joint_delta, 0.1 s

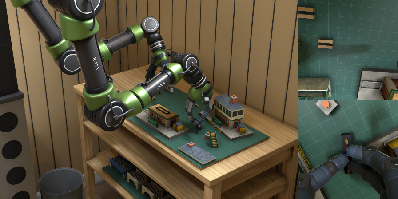R joints -4 5 103 -15 -75 -154, 541 -210 53, -7 3 -100, -92 37 7, 0, tips 0 -9 145, 12 8 146, -12 6 147. L joints -11 20 89 39 -98 110, 573 57 92, 0 0 -100, 0 -100 0, 126, tips 0 75 145, 12 -73 147, -12 -73 147. Torso joints 702. Base. Camera -471 -1318 862, 53 73 -44, 81 -59 -1

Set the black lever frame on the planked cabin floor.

R460492584515430461501t500504498i500497499m500496498 L500499501500500500500t500500500i500501500m500500500 B500500500
